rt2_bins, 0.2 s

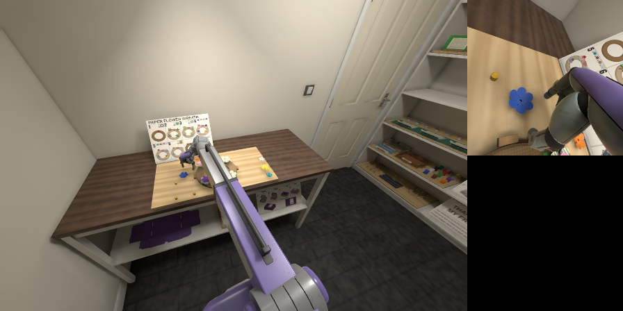R 801 127 76, 0 0 -100, 67 75 0, 34, tips 15 11 122, 15 84 123, 6 36 86, -9 32 78, -18 32 70. Base. Camera 36 138 735, 72 -30 -62, -38 -92 0

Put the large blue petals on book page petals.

0 123 145 121 128 128 123 163 128 128 128 128 128 128 128 128 128 128 128 128 128 128 128 128 128 128
